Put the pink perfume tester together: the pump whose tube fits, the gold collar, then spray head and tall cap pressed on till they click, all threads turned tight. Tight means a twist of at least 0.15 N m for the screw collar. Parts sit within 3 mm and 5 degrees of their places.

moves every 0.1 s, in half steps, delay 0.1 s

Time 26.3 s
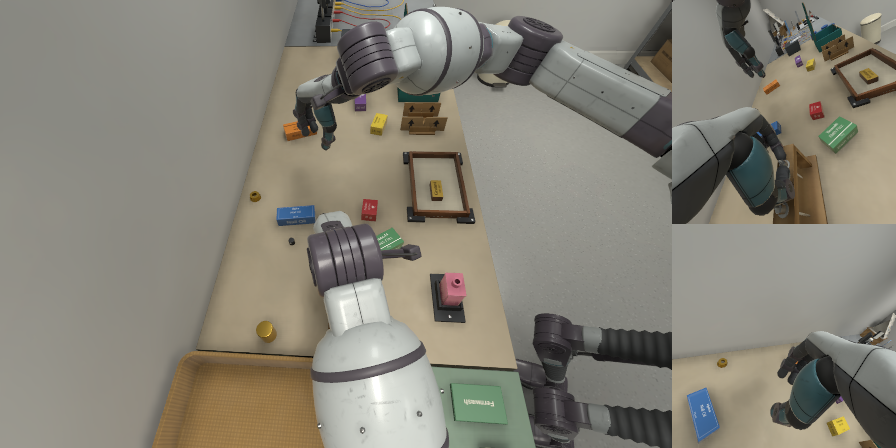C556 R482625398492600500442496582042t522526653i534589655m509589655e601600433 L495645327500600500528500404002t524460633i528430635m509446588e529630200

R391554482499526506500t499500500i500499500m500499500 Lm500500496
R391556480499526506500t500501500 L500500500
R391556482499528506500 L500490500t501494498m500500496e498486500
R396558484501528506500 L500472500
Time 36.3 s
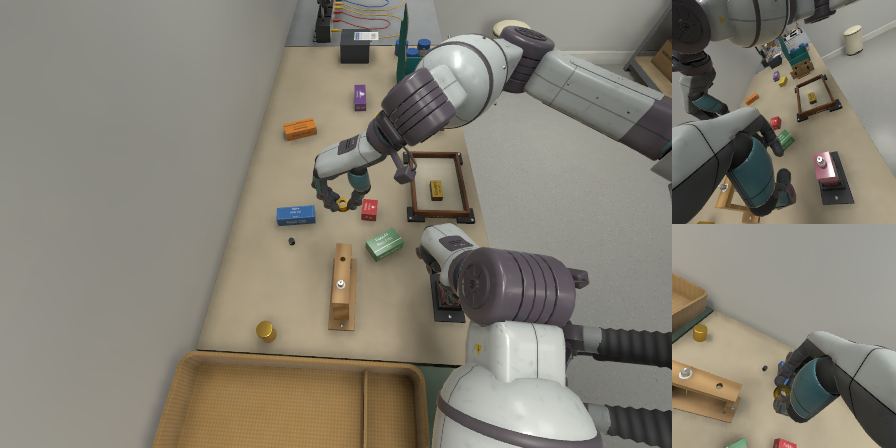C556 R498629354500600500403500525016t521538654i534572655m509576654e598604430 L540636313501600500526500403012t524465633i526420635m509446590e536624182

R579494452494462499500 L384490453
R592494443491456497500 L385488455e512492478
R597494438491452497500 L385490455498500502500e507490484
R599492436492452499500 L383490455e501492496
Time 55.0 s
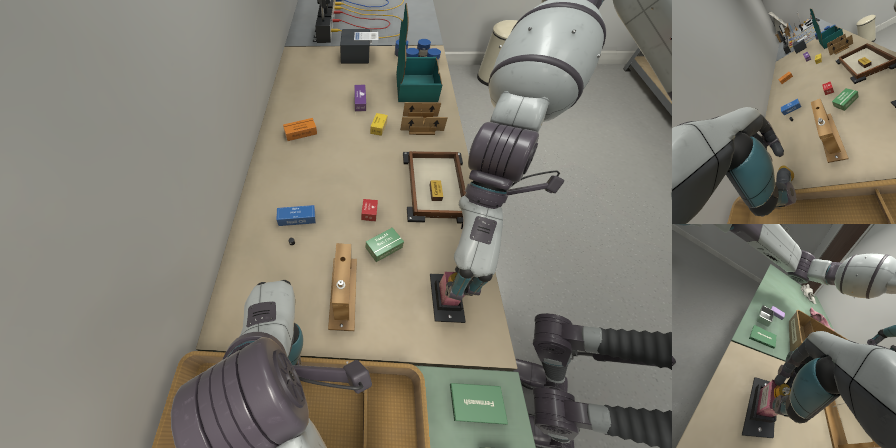C556 R555647317496600499469497405020t522536654i534574655m509579655e622552430 L475629286500600500526500403012t524465633i526420635m509445593e538622178

R496502503503428493500t500492499i500511499m500508499
R496502501503418493500i499513499m500508500
R497502496503404495500t500497500i499511499m500504500
R497500496502390498500i500503500
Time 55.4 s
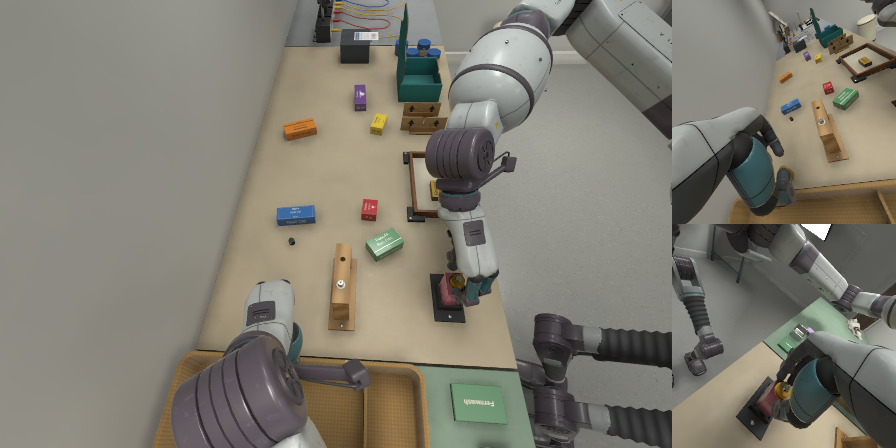C556 R555648318499600500523500403037t521529653i533586654m509586654e610572433 L475629286500600500526500403012t524465633i526420635m509445593e538622178

R497500496502384498500t500501500i500498500m500499500e402536428
R499500496502382498500
R501500494502384500500i500498500e416504411
R499500496502386500500e429480409
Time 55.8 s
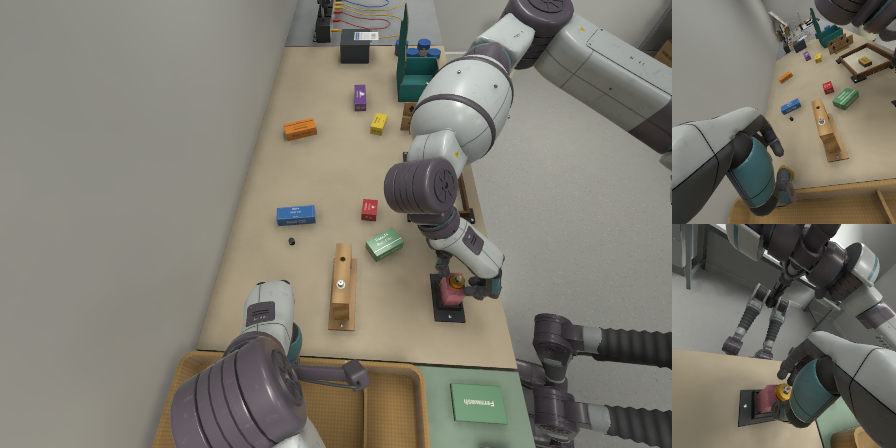C556 R554648318500600499589500454036t522530653i533586654m509586654e591581419 L474629286500600500526500403012t524465633i526420635m509445593e538622178

R499500496504386499500
R501500496504384501500
R500500498502382502500e458498434
R500500498502382502500
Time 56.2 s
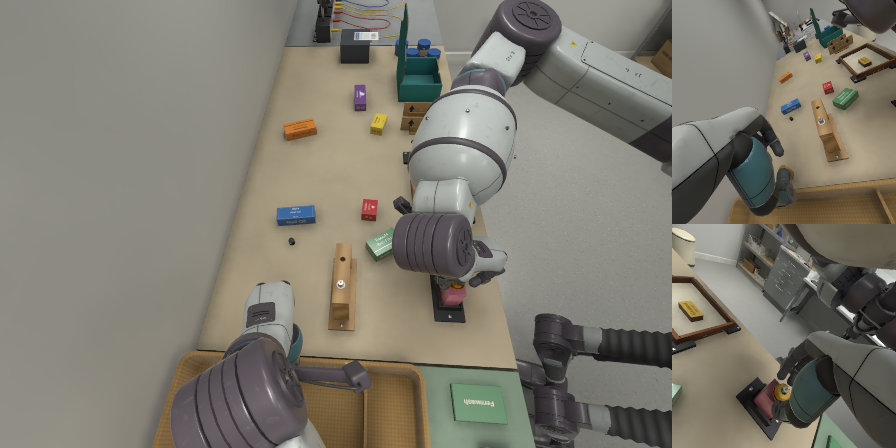C556 R554648318500600499593501536035t522530653i533586654m509586654e578580403 L474629286500600500526500403012t524465633i526420635m509445593e538621178

R502498498502382502500e482476456
R502500498502382502500e499448470
R502498498502382502500e510448490
R502498500502382502500
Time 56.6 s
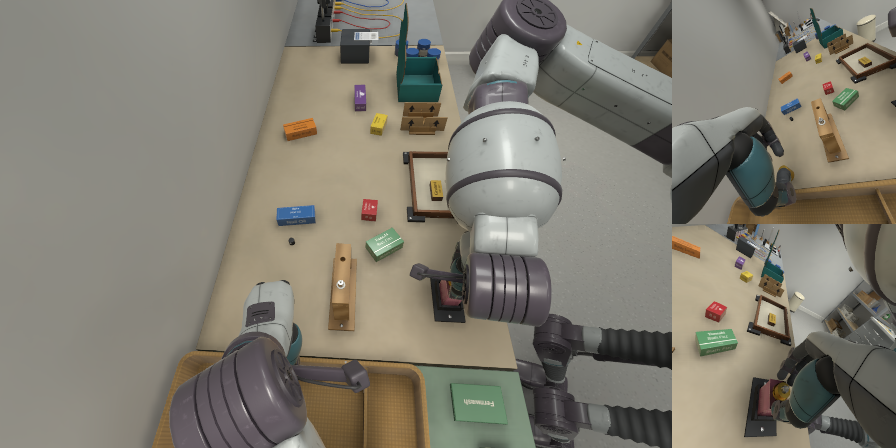C556 R554648317501600499533501594035t522530653i533586654m509586654e575575395 L475629286500600500526500403012t524465633i526420635m509445593e538622178

R502498502500382502500e527484536
R502500502498382502500
R502498502498382502500e554494576
R502500502498384502500
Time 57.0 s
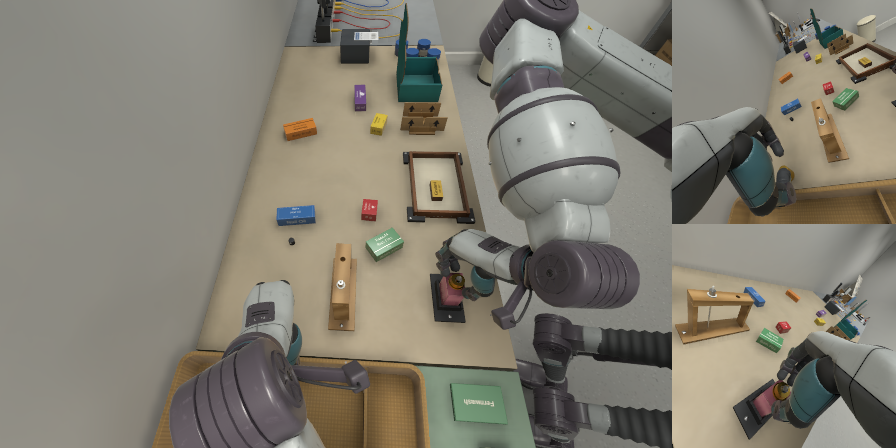C556 R555648317502600500449501586035t522530653i533586654m509586654e580571401 L475629286500600500526500403012t524465633i526420635m509445593e538622178

R500498500498386502500
R500498502496390503500e592530610
R502498502496396503500
R502498502496402503500e596540595
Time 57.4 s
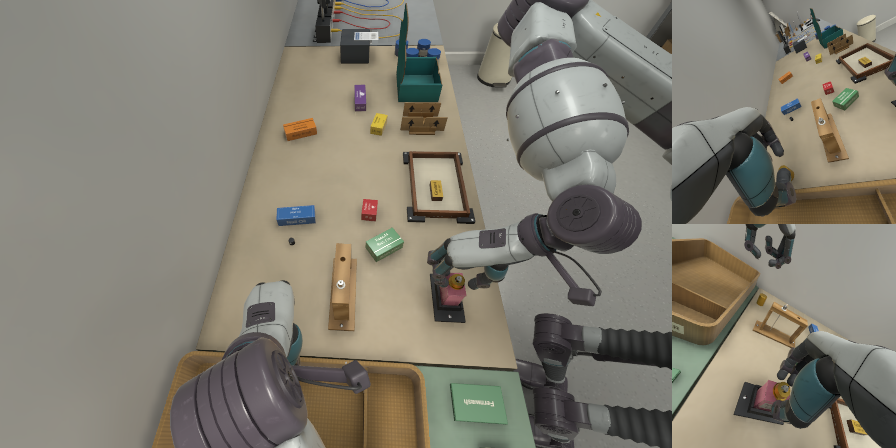C556 R554648318501600501402501522035t522530653i533586654m509586654e595575421 L474629286500600500526500403012t524465633i526420635m509445593e538622178

R500498502496408501500
R498498502496414501500
R498498500496420501500e559530547
R498500500496426501500
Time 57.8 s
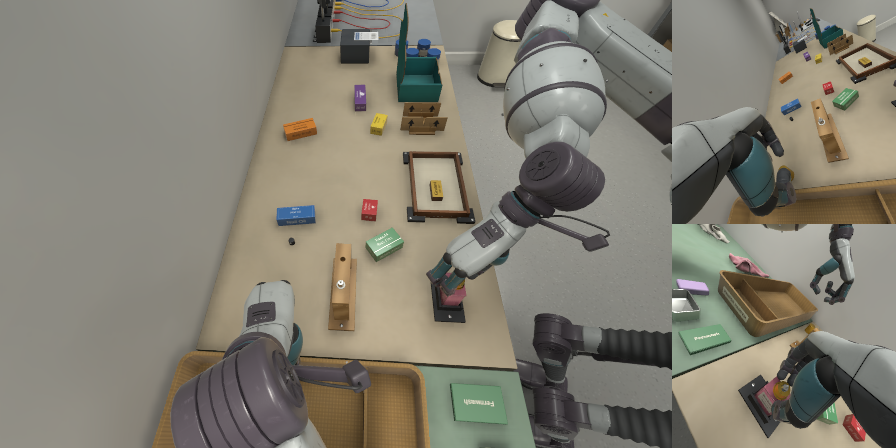C556 R555648318501600502410501457035t522530653i533586654m509586654e612583437 L475629286500600500526500403012t524465633i526420635m509445593e538622178

R498498500496438501500
R500500500496454501500
R498498500496476501500
hold
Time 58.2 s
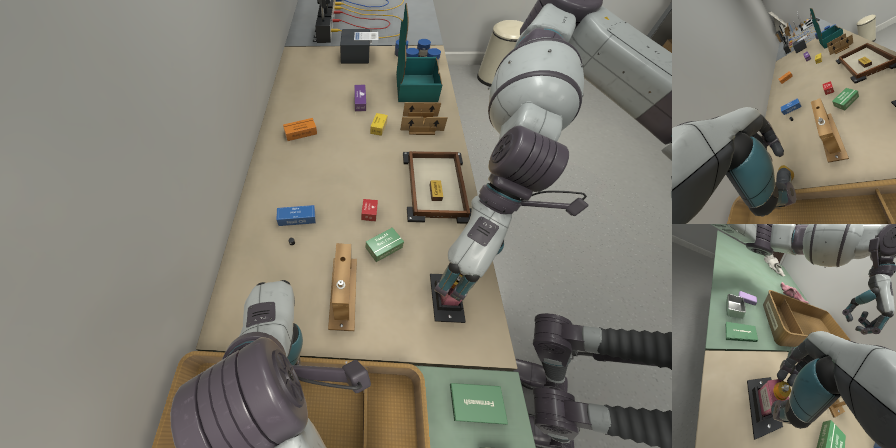C556 R555648318500600501434500425035t522530653i533586654m509586654e618587442 L474629286500600500526500403012t524465633i526420635m509445593e538622178

hold
hold
hold
R502504500t500502500i500498500m500498500
Rt500506500i500495500m500494500
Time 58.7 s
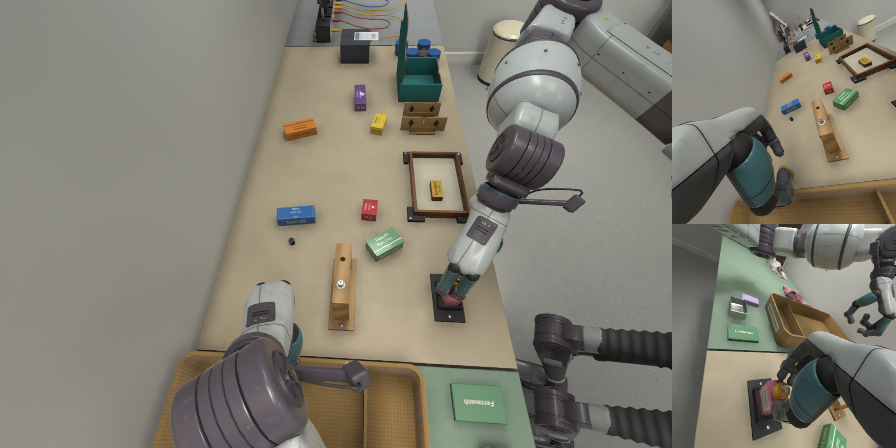C556 R554647318500600500434500424035t522530653i533586654m509586654e618588442 L475629286500600500526500403012t524465633i526420635m509445593e538622178

R502504500t500509500i500491500m500495500
Rt500504500i500496500m500495500
Rt500503500i500496500m500495500
Rt500499500i500499500m500499500
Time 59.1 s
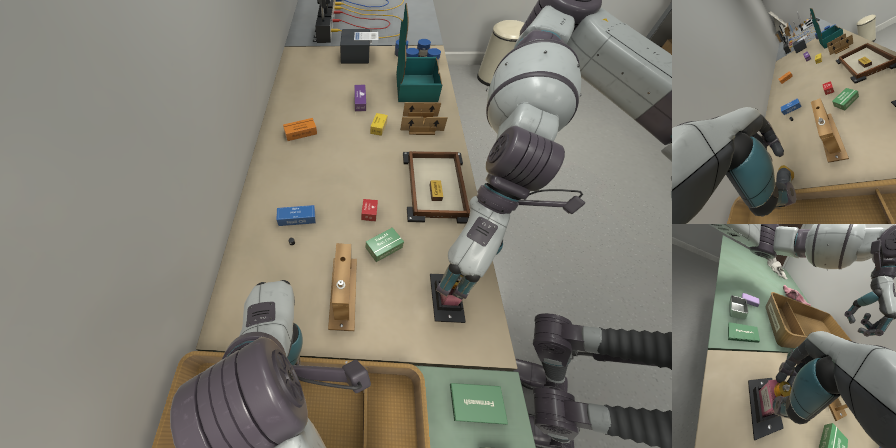C556 R555648318500600500434500424022t522537653i534579655m509581654e618588442 L475629286500600500526500403012t524465633i526420635m509445593e538622178

Rt500505499i500497499m500499499
R500500502502504500500m500499499
R500500502500520500500t500506499i500497499m500497499e499484494
R502502500500540500500t500505499i499496500
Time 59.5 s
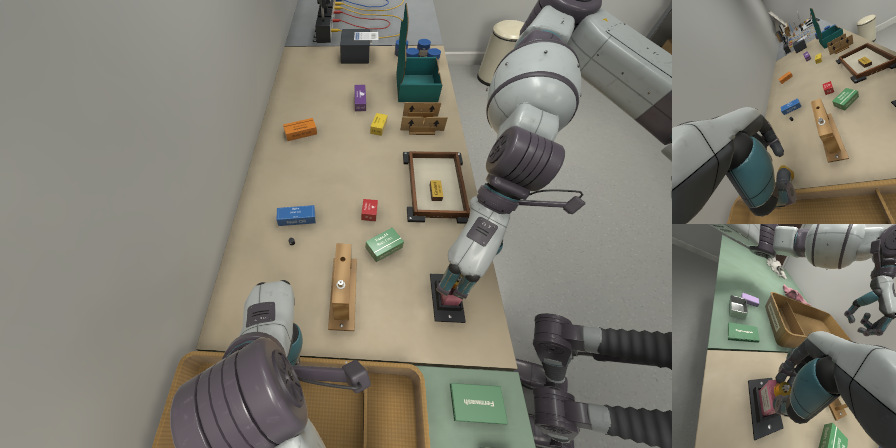C556 R555648318500600500434500425020t522539653i534578654m509579654e618588442 L475629286500600500526500403012t524465633i526420635m509445593e538622178

R502502500500560500500t501506499m500496499e480496487
R500502500502572500500t501507498i499495499m500495499
R500502500502578500500t501508498i499494498m500494498
R500502498502586500500t501509498i499493498m500494498
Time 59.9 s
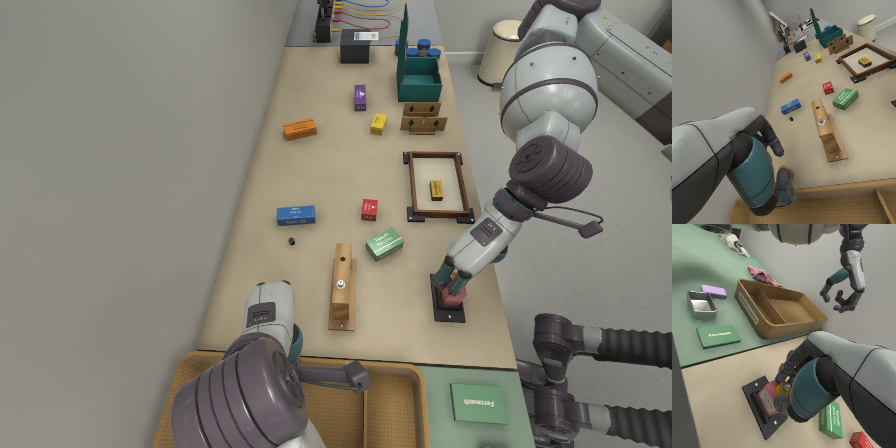C556 R555648318500600500410500457018t521540653i534578655m509579654e614586439 L475629286500600500526500403012t524465633i526420635m509445593e538622178

R502502498502592500500t501511497i499493498m500494498e416458427
R502504498502596500500
R500504500504602499500t502513497i499493498m499493498e403462397
R500504500504608497500
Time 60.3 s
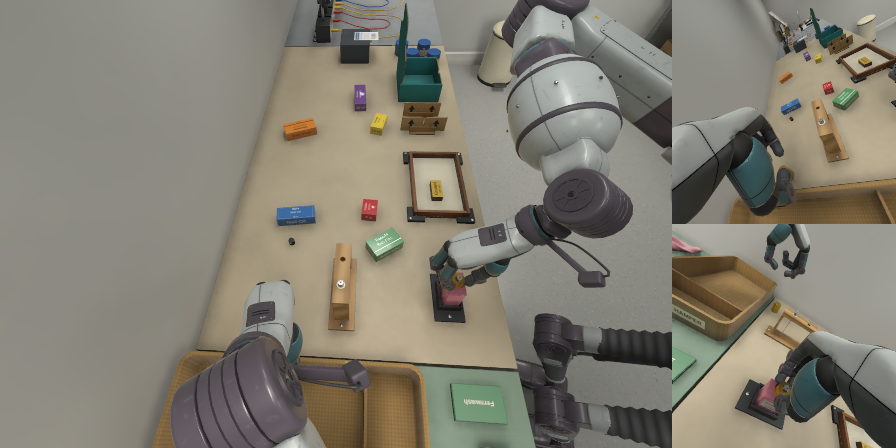C556 R555648318500600498403501522017t521540653i534577654m509578654e599579426 L475629286500600500526500403012t524465633i526420635m509445593e538622178

R500504498504612497500t502512497e411484388
R502504498506614497500t501510497i498494498m500495498e427478393
R502504500506612497500t501509498i498495499e446476410
R500504500504610497500t501508498m500497499e468456422
